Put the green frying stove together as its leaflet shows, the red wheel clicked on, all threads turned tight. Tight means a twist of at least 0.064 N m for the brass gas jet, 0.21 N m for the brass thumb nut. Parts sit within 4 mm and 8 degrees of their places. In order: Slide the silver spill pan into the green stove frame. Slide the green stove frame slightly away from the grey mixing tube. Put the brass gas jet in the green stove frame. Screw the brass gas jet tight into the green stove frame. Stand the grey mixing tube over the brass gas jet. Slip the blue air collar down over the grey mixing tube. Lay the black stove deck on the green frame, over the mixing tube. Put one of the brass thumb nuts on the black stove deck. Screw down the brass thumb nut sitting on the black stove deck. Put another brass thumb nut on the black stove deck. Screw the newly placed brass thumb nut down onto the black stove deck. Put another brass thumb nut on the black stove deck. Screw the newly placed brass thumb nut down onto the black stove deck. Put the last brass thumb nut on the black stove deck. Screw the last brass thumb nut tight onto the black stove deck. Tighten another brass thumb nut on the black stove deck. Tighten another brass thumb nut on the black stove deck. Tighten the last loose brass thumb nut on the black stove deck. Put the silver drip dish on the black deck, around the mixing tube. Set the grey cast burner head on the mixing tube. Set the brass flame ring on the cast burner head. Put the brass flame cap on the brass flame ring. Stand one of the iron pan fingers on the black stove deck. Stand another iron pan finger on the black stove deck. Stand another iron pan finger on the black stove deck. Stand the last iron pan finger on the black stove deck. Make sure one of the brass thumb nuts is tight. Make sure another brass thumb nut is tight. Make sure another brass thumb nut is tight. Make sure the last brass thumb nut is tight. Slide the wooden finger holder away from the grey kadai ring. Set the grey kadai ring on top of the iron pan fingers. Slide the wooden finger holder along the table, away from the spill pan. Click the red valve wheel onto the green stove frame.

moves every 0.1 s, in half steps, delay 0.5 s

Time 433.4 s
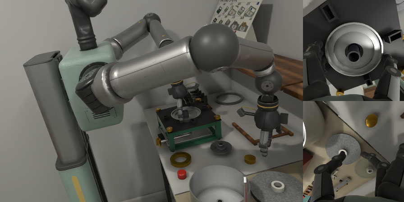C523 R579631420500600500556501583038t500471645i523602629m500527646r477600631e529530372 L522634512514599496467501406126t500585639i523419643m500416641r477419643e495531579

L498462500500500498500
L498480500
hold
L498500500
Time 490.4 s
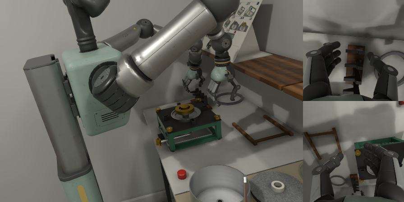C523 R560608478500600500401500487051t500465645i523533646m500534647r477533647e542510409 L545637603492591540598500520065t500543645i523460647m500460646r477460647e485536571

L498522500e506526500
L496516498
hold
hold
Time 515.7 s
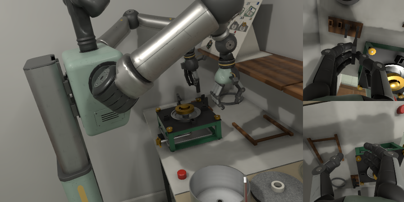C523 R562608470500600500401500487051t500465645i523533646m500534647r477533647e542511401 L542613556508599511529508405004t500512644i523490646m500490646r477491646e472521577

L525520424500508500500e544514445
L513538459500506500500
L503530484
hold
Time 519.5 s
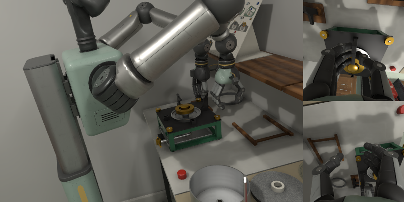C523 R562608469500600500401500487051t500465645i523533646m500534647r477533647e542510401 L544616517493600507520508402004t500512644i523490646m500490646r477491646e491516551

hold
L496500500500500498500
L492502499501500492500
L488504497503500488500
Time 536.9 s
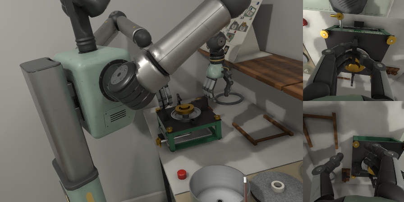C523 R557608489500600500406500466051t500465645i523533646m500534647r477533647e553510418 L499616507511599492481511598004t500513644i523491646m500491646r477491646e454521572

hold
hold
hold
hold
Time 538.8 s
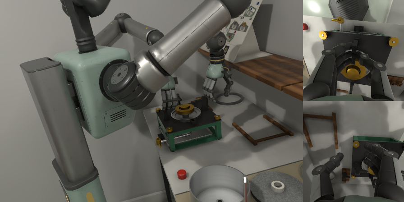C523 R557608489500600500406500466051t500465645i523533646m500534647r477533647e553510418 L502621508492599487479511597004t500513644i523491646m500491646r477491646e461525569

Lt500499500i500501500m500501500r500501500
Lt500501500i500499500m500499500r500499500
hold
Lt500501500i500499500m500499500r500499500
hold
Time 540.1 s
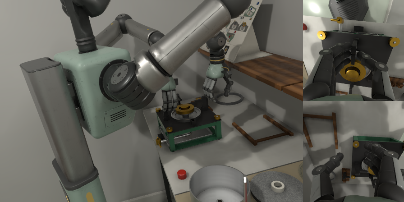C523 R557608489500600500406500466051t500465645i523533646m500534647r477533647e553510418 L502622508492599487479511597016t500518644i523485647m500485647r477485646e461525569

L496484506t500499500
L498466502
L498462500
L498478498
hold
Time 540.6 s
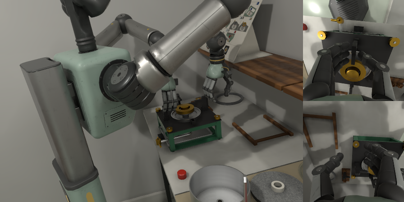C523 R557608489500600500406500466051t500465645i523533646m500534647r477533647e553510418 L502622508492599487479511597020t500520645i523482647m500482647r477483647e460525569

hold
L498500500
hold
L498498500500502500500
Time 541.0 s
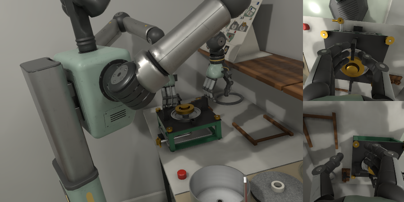C523 R557608489500600500406500466051t500465645i523533646m500534647r477533647e553510418 L502616509492599487479511597019t500520645i523482647m500482647r477483647e459522570

L510492505500516498500
L527484512500532496500e505482488
L539482519500544494500e509478481
L546484525499554492500e509480481
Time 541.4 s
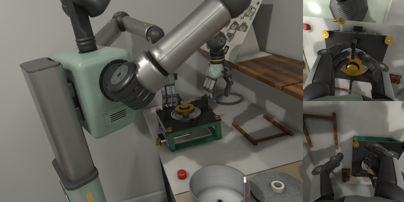C523 R557608489500600500406500466051t500465645i523533646m500534647r477533647e553510418 L502615509492599487479511597019t500519645i523482647m500482647r477483647e458522569

L552488533499564490500e511480479
L557490538499574488500e514480475
L557496542501578488500e516482475
L555500544503578488500e518486473
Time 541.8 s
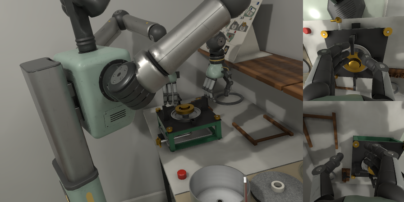C523 R557608489500600500406500466051t500465645i523533646m500534647r477533647e553510418 L507613511492599488501512599019t500519645i523482647m500482647r477483647e459519567

L553504547503578490500e518488473
L549508549503578490500e520492475
L544512551503576492500e519494479
L542516553503578492500e519498479
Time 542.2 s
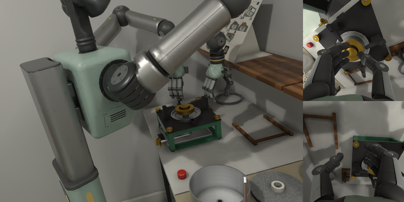C523 R557608489500600500406500466051t500465645i523533646m500534647r477533647e553510418 L520611520494599491552511585019t500519645i523482647m500482647r477483647e462514562

L538520556505578492500
L536522558506578494500e518520495
L534524558506578494500e521538509
L532528560506580496500e519546515
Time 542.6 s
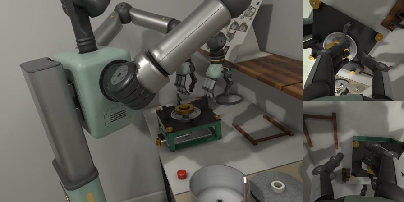C523 R557608489500600500406500466051t500465645i523533646m500534647r477533647e553510418 L531613531497600496591504542019t500519645i523482647m500482647r477483647e466512557

L530528558508580495500e519548513
L528530556508580497500e517548511
L524532553510578497500e518546507
L523536551510578497500e518546505
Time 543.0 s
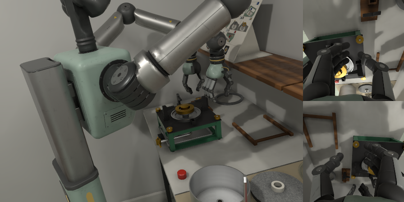C523 R557608489500600500406500466051t500465645i523533646m500534647r477533647e553510418 L540618544501600500599499484019t500519645i523482647m500482647r477483647e469516555

L519540543510578499500e518546503
L516542535510576501500e516544501
L510544523508560501500
L505540512506542500500
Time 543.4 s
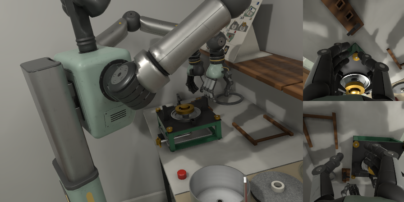C523 R557608489500600500406500466051t500465645i523533646m500534647r477533647e553510418 L547625557504600504572500431019t500519645i523482647m500482647r477483647e473525558

L500524502504522498500
hold
L496498498500500500500
hold
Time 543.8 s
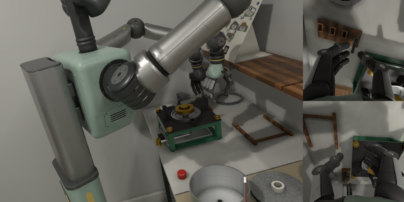C523 R557608489500600500406500466051t500465645i523533646m500534647r477533647e553510418 L550635565506600508526506404019t500519645i523482647m500482647r477483647e476534559

hold
L498504496500498500500
L497510492500496500500
L497524492
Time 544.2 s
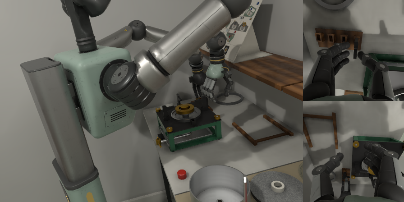C523 R557608489500600500406500466051t500465645i523533646m500534647r477533647e553510418 L551638566507599509517507402019t500519645i523482647m500482647r477483647e476535559

L498534496
L498524500
hold
hold
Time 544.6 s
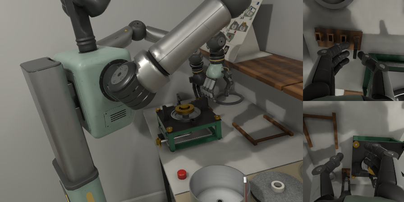C523 R557608489500600500406500466051t500465645i523533646m500534647r477533647e553510418 L551640565507599509518507402019t500519645i523482647m500482647r477483647e477536559

L496498498
hold
hold
Lt500497500i500504500m500503500r500503500
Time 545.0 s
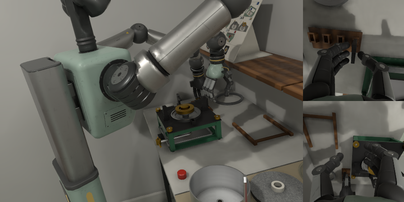C523 R557608489500600500406500466051t500465645i523533646m500534647r477533647e553510418 L551645565507599509519507402019t500519645i523482647m500482647r477483647e478539558

Lt500495500i500506500m500505500r500505500
Lt500495500m500505500
Lt500495500i500506500m500505500r500505500
Lt500495500i500506500m500505500r500505500
Lt500495500i500506500m500505500r500505500
Lt500500499i500501500m500506500r500501500
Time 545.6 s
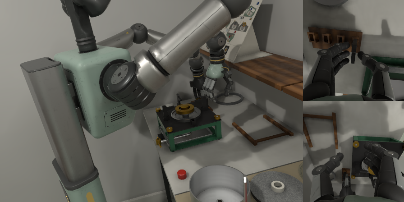C523 R557608489500600500406500466051t500465645i523533646m500534647r477533647e553510418 L551645565507599509519507402017t500519645i523484647m500483647r477484647e478539558

Lt500495498i500503498m500502499r500503499
Lt500486493i500508496m500506497r500507497
Lt500477488i500512494m500510494r500511495
Lt500475487i500513494m500512494r500512494
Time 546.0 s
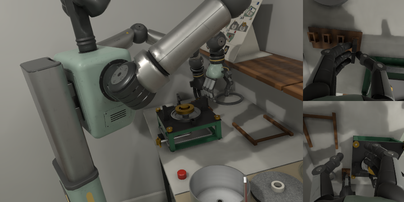C523 R557608489500600500406500466051t500465645i523533646m500534647r477533647e553510418 L551645565507599509519507402008t500514645i523490647m500489647r477488647e478539558

hold
Lt500477488
hold
hold
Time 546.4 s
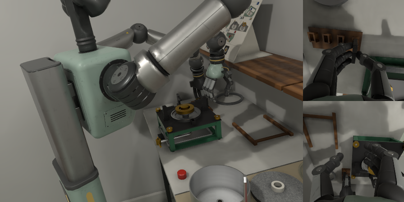C523 R557608489500600500406500466051t500465645i523533646m500534647r477533647e553510418 L551645565507599509519507402005t500513645i523491647m500490647r477490647e478539558

L498468500
L496436498
L483414485
L466408470500498500500
L461408457
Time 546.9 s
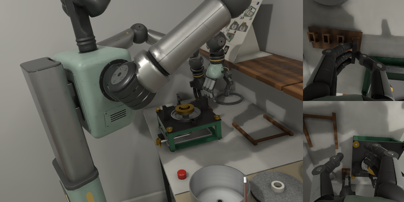C523 R557608489500600500406500466051t500465645i523533646m500534647r477533647e553510418 L551645565507599509519507402004t500512644i523491647m500491646r477490646e478539558

L462412446
L470414440
L480412437
L486412437
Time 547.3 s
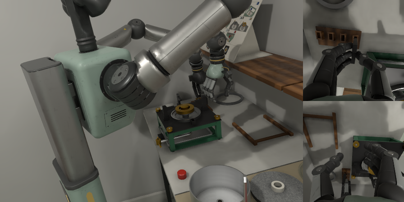C523 R557608489500600500406500466051t500465645i523533646m500534647r477533647e553510418 L549631563507599509519507402004t500512644i523491647m500491646r477490646e472527560

L488418437
L488432447500502502500
L491448458e498466470
L493472478e499478480
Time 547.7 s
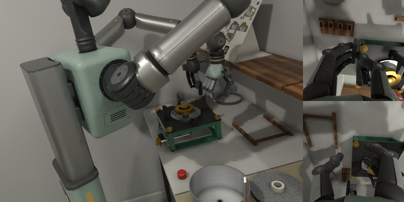C523 R557608489500600500406500466051t500465645i523533646m500534647r477533647e553510418 L542614553507599509519507402004t500512644i523491647m500491646r477490646e467518560

L496490494e501494492
hold
hold
hold
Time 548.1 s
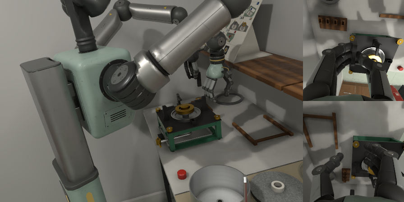C523 R557608489500600500406500466051t500465645i523533646m500534647r477533647e553510418 L540596538507599509519507402004t500512644i523491647m500491646r477490646e465506553

B492496500
B480491500
B466485500
B457480499
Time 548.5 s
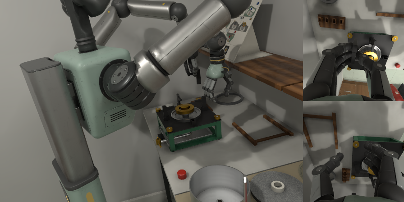C523 R557608489500600500406500466051t500465645i523533646m500534647r477533647e553510418 L540593537506599509519507402004t500512644i523491647m500491646r477490646e464505552

B450477499
B450476500
B454478500
B463483500
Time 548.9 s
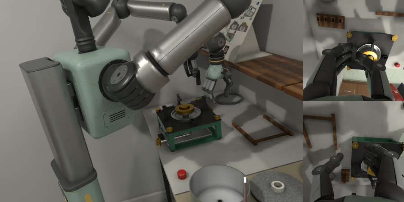C523 R555609485500600500406499466051t500465645i523533646m500534647r477533647e548510410 L537594533506600508519507402004t500512644i523491647m500491646r477490646e459505544

B473488499
B487494500
hold
hold
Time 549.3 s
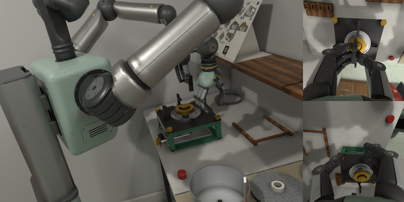C523 R543607465500600501406500466051t500465645i523533646m500534647r477533647e539510394 L525593512507599509518507402004t500512644i523491647m500491646r477490646e451505528

hold
hold
hold
L494494494500500498500
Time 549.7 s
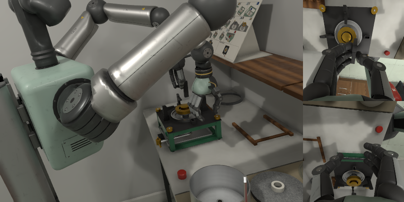C523 R537608453500600501406500466051t500465645i523533646m500534647r477533647e532510383 L519593501506599509518508402004t500512644i523491647m500491646r477490646e444505516

hold
hold
hold
R522498470 L498500496498476498500
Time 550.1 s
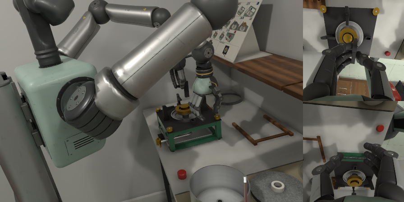C523 R538608455500600500406500466051t500465645i523533646m500534647r477533647e532510383 L520594503506599508518507402004t500512644i523491647m500491646r477490646e444505517

R546498441 L499502490496452496500e508506497
R554498432 L501504484494434494500e510504493
R548498441 L503506484493424492500e512512499
R528498466 L503508486491420493500e512510497
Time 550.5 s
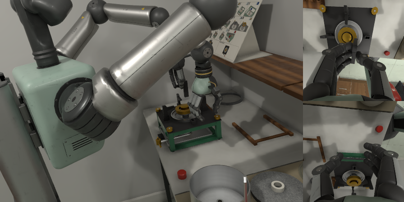C523 R537608454500600500406500466051t500465645i523533646m500534647r477533647e532510383 L519594502507599508518507402004t500512644i523491647m500491646r477490646e444505517

L503508490492418495500e512510497
R496498502 L501508490492418495500e514516501
L501508488492418495500e510510497
L501508486492418495500e510510497
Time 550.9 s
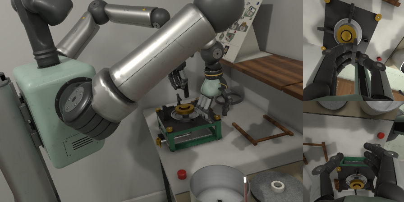C523 R545608445500600500406500466051t500465645i523533646m500534647r477533647e534511374 L520595500507600507548503412004t500512644i523491647m500491646r477490646e445506517

L503506484492418495500e512518503
L503508486490418497500e512512497
L503508488492418497500e510510495
L503506486492418497500e510516501
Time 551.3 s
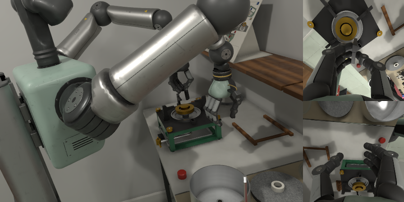C523 R550608441500600500406500466051t500465645i523533646m500534647r477533647e534511371 L521597497507600505593495464004t500512644i523491647m500491646r477490646e447508517

L503506486492418497500e510510497
L501508488492418497500e510510497
L501508486492418499500e512516499
L503508486490418499500e510510495
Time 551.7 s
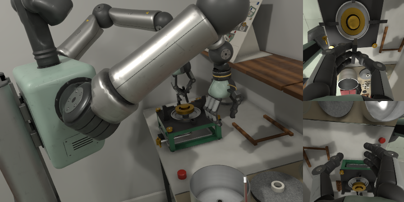C523 R549608440500600500406500466051t500465645i523533646m500534647r477533647e534511371 L523599494507600503596493525004t500512644i523491647m500491646r477490646e449511517

L503508486490418499500e510512497
L501506486490420499500e510514499
L501508488490418501500e510508495
L503508488492418501500
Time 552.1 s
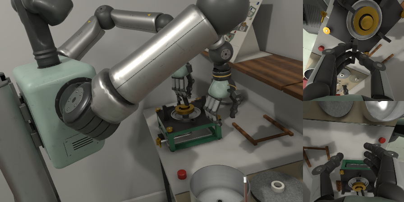C523 R549608440500600500406500466051t500465645i523533646m500534647r477533647e534511371 L524602491508600502563494577004t500512644i523491647m500491646r477490646e451513517

L503508486492418501500e512516497
L503508486490418501500e510512497
L501506488490418501500e510516499
L501508488490418501500e510518501
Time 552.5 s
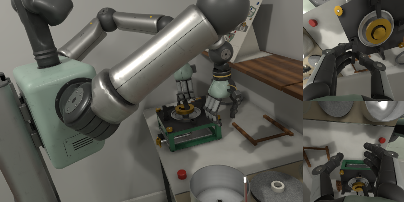C523 R550608440500600500406500466051t500465645i523533646m500534647r477533647e534511371 L525603488508600499514500599004t500512644i523491647m500491646r477490646e452515517

L501510490490418503500e510512497
L501508490490418503500e510516499
L501510490490418503500e508516499
L499510492490418503500e508512497
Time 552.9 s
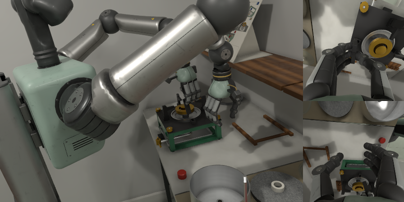C523 R550608440500600500406500466051t500465645i523533646m500534647r477533647e534511371 L527606485508600497447507584004t500512644i523491647m500491646r477490646e454518517

L500510494492422503500e508518501
L498514496492438503500e508524505
L496516498494458502500
L498508500498478500500
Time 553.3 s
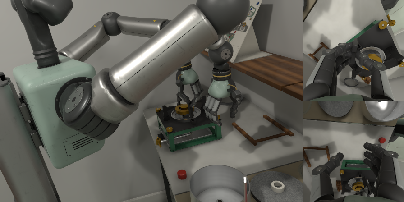C523 R549608440500600500406500466051t500465645i523533646m500534647r477533647e534511371 L527609482508600495407509536004t500512644i523491647m500491646r477490646e456521517

hold
L496498500500500500500
hold
hold
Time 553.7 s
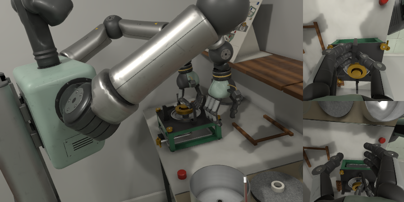C523 R549608440500600500406500466051t500465645i523533646m500534647r477533647e534511370 L528612481508599494401507485004t500512644i523491647m500491646r477490646e457525518

hold
L496498500
L494498500
hold
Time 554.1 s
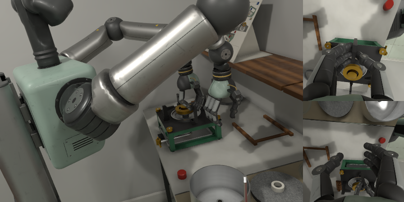C523 R549608440500600500406500466051t500465645i523533646m500534647r477533647e534511370 L528613481509599494403507479004t500512644i523491647m500491646r477490646e457525518

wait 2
L493500522510498501500
L489504543520498505500e507482480
R496498500 L489504547522498505500e506470472
R496498500 L489502543520498503500e504476476
L492500525512498501500
